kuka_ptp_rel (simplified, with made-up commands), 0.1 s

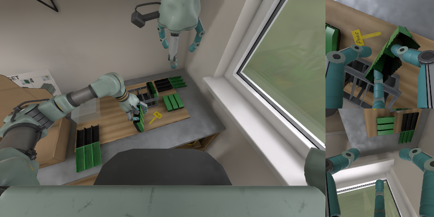R joints 129 18 -95 103 148 -112 135, 445 -41 488, 28 -8 -96, 93 -24 29, 75, tips 0 -46 147, 39 22 147, -39 23 147. L joints 58 41 -68 111 103 -96 69, 458 126 133, 4 -32 -95, -92 36 -16, 42, tips 0 30 146, 21 -12 144, -26 -18 146. Torso joints 473. Base. Head 0 54. Camera 99 1 679, 58 0 -81, 0 -100 0

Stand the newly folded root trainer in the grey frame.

R: PTP_REL {A1 0.03, A2 0.02, A3 0.01, A4 0.07, A5 0.01, A6 0.02, A7 0.04}
R: GRIP(75.3)
L: PTP_REL {A1 3.20, A2 0.38, A3 -0.33, A4 1.06, A5 3.27, A6 -1.46, A7 2.03}
L: GRIP(21.7)
L: SET_thumb({thumb_x 0.0, thumb_y -1.0, thumb_z -0.2})
L: SET_middle({middle_x 0.9, middle_y 0.4, middle_z -0.1})
